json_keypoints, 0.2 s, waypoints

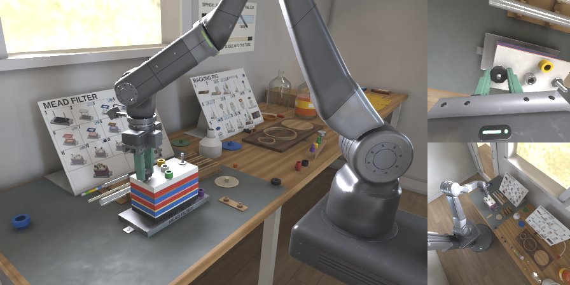R 523 248 144, 0 -1 -100, 32 -95 0, 30. Base. Camera -87 732 522, 58 -73 -36, -77 -63 3
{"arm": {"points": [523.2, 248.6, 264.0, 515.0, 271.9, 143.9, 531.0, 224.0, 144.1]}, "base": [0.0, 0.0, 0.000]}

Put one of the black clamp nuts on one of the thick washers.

{"arm": {"points": [524.3, 247.7, 263.3, 526.5, 266.5, 143.3, 521.0, 229.8, 143.2]}, "base": [0.1, 0.2, 0.000]}
